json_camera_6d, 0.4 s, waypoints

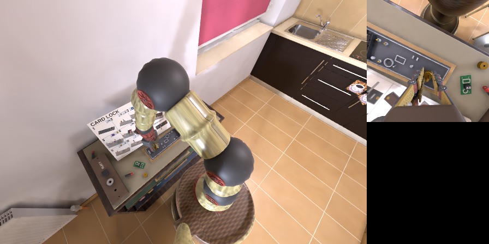R -189 168 902, 0 54 84, -33 80 -51, 22. Base. Camera 901, 0 -54 -84
{"arm": {"position": [-0.189, 0.168, 0.902], "rotation": [0.943, 0.280, -0.181, -0.334, 0.795, -0.506], "gripper": 0.022}, "base": [0.000, 0.000, 0.000]}

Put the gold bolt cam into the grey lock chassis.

{"arm": {"position": [-0.189, 0.170, 0.904], "rotation": [0.943, 0.280, -0.182, -0.333, 0.795, -0.506], "gripper": 0.014}, "base": [0.000, 0.000, 0.000]}
